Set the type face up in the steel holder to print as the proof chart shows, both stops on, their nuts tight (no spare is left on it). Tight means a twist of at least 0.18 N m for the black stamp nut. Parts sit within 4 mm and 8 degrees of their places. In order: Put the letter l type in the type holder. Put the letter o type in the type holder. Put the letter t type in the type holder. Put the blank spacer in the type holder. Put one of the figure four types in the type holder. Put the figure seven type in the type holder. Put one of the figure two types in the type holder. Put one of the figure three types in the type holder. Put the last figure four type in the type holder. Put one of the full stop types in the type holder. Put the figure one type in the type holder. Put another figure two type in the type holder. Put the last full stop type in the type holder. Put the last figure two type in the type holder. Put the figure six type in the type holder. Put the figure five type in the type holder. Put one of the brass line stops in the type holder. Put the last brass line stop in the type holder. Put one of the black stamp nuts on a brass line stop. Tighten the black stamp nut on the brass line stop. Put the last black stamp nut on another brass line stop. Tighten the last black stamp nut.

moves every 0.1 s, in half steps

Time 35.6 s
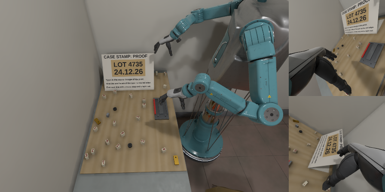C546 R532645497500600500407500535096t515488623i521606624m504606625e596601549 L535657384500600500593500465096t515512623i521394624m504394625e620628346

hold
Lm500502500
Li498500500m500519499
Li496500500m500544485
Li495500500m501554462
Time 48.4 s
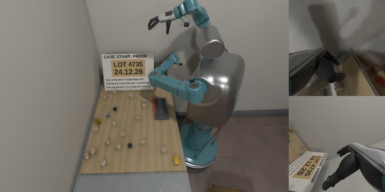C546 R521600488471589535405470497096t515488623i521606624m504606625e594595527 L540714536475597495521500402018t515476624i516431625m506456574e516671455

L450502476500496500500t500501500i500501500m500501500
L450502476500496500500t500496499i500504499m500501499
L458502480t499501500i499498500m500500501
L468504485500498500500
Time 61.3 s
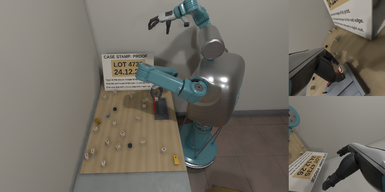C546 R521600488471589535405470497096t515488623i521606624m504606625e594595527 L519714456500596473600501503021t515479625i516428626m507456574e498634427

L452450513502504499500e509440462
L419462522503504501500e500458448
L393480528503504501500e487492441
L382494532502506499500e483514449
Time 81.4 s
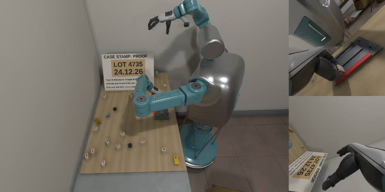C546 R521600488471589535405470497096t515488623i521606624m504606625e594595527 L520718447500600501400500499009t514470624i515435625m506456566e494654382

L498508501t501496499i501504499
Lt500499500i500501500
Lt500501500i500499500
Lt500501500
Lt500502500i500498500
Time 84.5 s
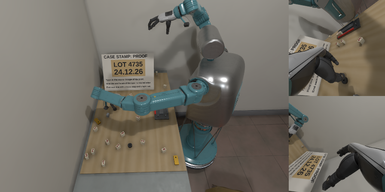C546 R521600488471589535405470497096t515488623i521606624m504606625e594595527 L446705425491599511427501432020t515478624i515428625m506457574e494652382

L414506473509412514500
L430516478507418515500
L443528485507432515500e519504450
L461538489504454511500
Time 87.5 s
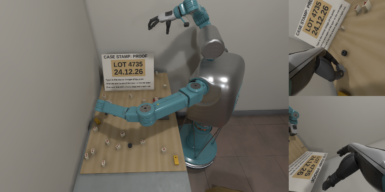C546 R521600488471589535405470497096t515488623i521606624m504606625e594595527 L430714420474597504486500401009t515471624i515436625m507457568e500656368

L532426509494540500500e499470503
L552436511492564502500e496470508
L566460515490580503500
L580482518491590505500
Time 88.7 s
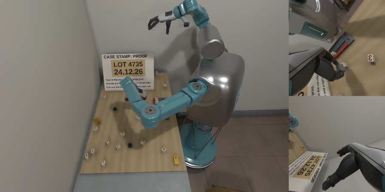C546 R521600488471589535405470497096t515488623i521606624m504606625e594595527 L491702435480595523402483485010t515471624i515436625m507456567e504650360

L631500529500518500500
L622506528500516500500
L609514526501514497500
L584522519501512497500
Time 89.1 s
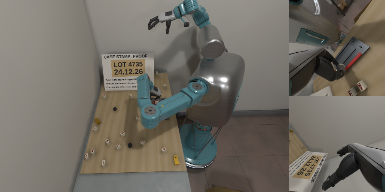C546 R521600488471589535405470497096t515488623i521606624m504606625e594595527 L515704440482595525402482496010t515471624i515436625m507456567e504650361

L557530513501508497500
L532530507e495502510
L514524504499502498500
L504512501
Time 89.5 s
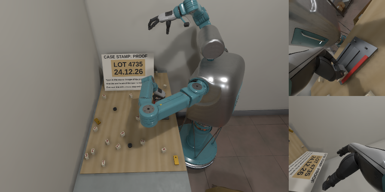C546 R521600488471589535405470497096t515488623i521606624m504606625e594595527 L521709442483595525401483499010t515471624i515436625m507456567e502651363

L502506499
hold
L500500500
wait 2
L500512500505498503500
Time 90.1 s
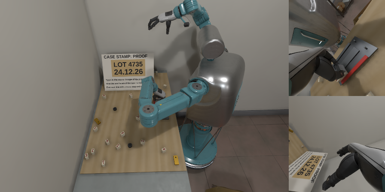C546 R521600488471589535405470497096t515488623i521606624m504606625e594595527 L521710442483595525401483499010t515471624i515436625m507456567e502651363

L498526501509496503500
L500532500
L501528502
L501522504
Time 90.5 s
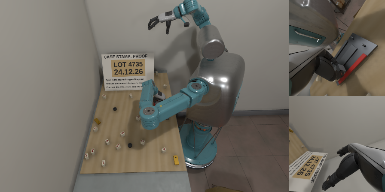C546 R521600488471589535405470497096t515488623i521606624m504606625e594595527 L521715442482594529402482496010t515471624i515436625m507456567e503653361

L501514502
L503506501
L504502501499498498500
L501502502500500487500
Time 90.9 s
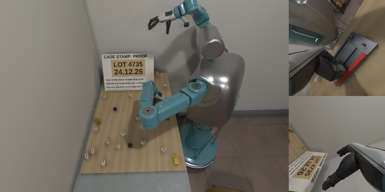C546 R521600488471589535405470497096t515488623i521606624m504606625e594595527 L521717442482594528402482496010t515471624i515436625m507456567e503654362

L494502502501500477500
L489504504501500477500
L491506505500500481500
L495506504
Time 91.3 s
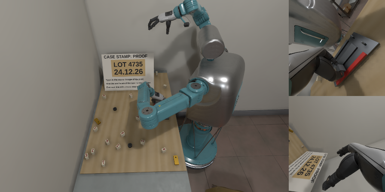C546 R521600488471589535405470497096t515488623i521606624m504606625e594595527 L520718443496596529400498496010t516471624i515436625m507456567e502656363

L498506501t500495499i501504499
L498504501500500500500t500498500i500502500
Lt500501500i500499500
Lt500502500
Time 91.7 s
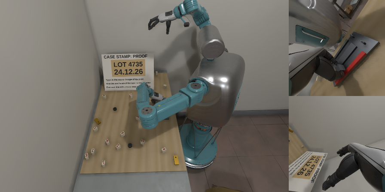C546 R521600488471589535405470497096t515488623i521606624m504606625e594595527 L520719443498596529400499496011t515471624i515435626m507456567e502656364

L500500500t500503500i500499500
Lt500503500i500498500
Lt500505500i500494500m500500501
Lm500500502
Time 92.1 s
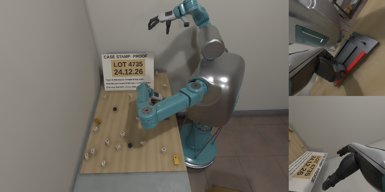C546 R521600488471589535405470497096t515488623i521606624m504606625e594595527 L520719443498596529400499496016t515475624i515432626m507456567e502656364

Lt500503500
Lm500501505
Lm500501505
Lm500500504
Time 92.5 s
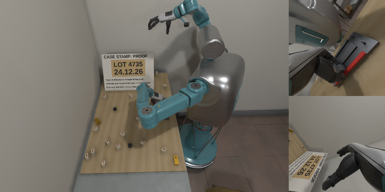C546 R521600488471589535405470497096t515488623i521606624m504606625e594595527 L520719443498596529400499496020t515478624i515428626m507457572e502656364

hold
Lm500500501
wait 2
L500490500
L500478500
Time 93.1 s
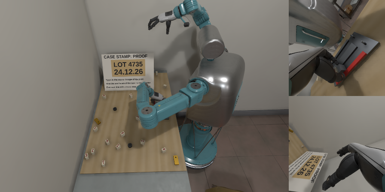C546 R521600488471589535405470497096t515488623i521606624m504606625e594595527 L520718443498596529400499496021t515478624i515428626m507457574e502656364

L497460497
L491448490
L469448468496494499500
L445458446491490499500
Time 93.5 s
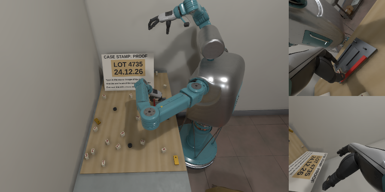C546 R521600488471589535405470497096t515488623i521606624m504606625e594595527 L515708439497596527400499493021t515478624i515428626m507457574e504653360

L426476427489488497500
L417492418488488495500
L414498414488486495500
L413500412487484498500
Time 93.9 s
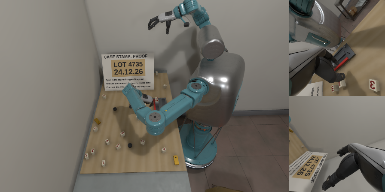C546 R521600488471589535405470497096t515488623i521606624m504606625e594595527 L498705421498598519401501484021t515478624i515428626m507457574e509653353

L413502412487480498500
L413502412486476496500
L412502411486470496500
L414502410487466498500e497494499
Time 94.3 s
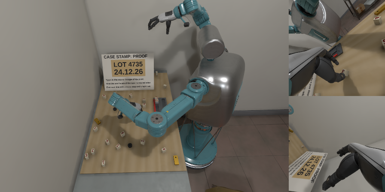C546 R521600488471589535405470497096t515488623i521606624m504606625e594595527 L480705402498599510406502465021t515478624i515428626m507457574e511653351

L416504409487460498500e495492504
L419504411489454497500
L429514422489458497500
L442526437491466497500
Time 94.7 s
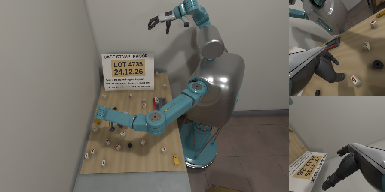C546 R521600488471589535405470497096t515488623i521606624m504606625e594595527 L465707385499600503421501439021t515478624i515428626m507457574e510652352

L461536458493476498500
L477538476494486500500
L488530489496494501500
L494520496
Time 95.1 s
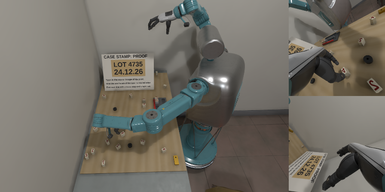C546 R521600488471589535405470497096t515488623i521606624m504606625e594595527 L460714380500600500427500432021t515478624i515428626m507457574e507654356

hold
hold
hold
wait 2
L500510500
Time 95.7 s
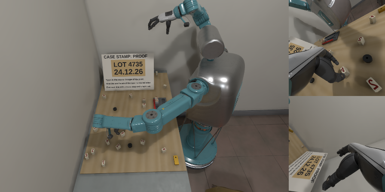C546 R521600488471589535405470497096t515488623i521606624m504606625e594595527 L460714380500600500427500432021t515478624i515428626m507457574e507654356

L503522501
L503528501
L500526500t500497500i500503500
L500520500t500495500i500506500
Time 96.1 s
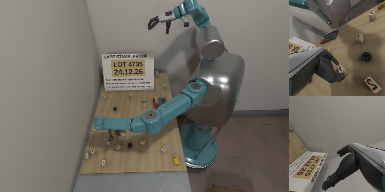C546 R521600488471589535405470497096t515488623i521606624m504606625e594595527 L460719380500600500427500432020t515477624i515429626m507457574e506655357

L500514500t500495500
L500508500t500495500i500506500
Lt500496500i500506500
Lt500496500i500506500
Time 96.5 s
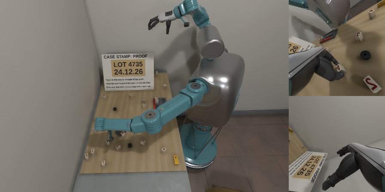C546 R521600488471589535405470497096t515488623i521606624m504606625e594595527 L460721380500600500426500432011t515472625i515435626m507457574e506656357

Lt500498499i500504499
Lt500495498i501505498m500500497
hold
Lt500492499i501506499m500500497
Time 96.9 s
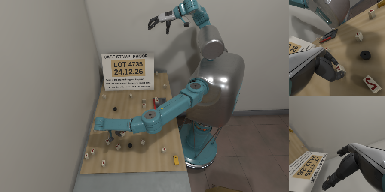C546 R521600488471589535405470497096t515488623i521606624m504606625e594595527 L460721380500600500427500432010t515472624i516437625m507456572e506656357

L500494500m500500497
L500484500
L500468500t501494499i501507498m500500497
L503450501
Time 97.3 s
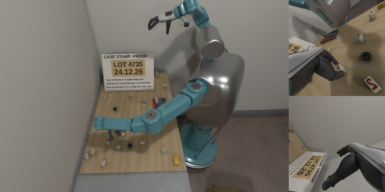C546 R521600488471589535405470497096t515488623i521606624m504606625e594595527 L460718380500600500427500432010t515471625i515436626m507456569e507655356

L512436511498510501500
L527428525495524504500
L545440542494540506500
L561464558492552509500
